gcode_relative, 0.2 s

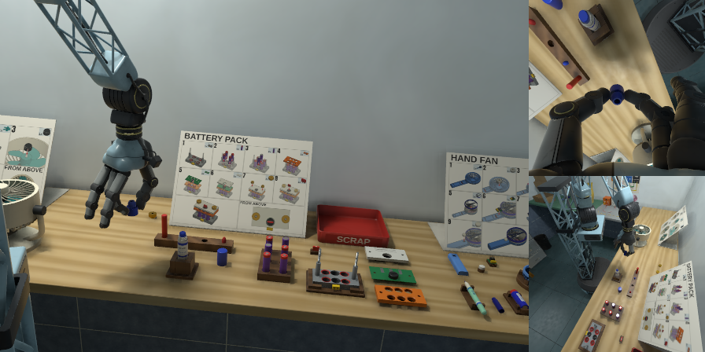R 375 -323 171, 1 0 -100, -58 82 0, 22, tips 0 -24 175, 30 97 175, 0 22 178, -30 98 175. Camera -703 -319 654, 89 -29 -35, -28 -96 6

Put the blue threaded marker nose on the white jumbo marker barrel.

G91 G1 X-22.7 Y-43.1 Z6.2 A0.1 B0.1 C-1.5 S7.0
M100 (index) 0.0 -1.6 0.8
M100 (ring) 0.0 -3.3 0.8
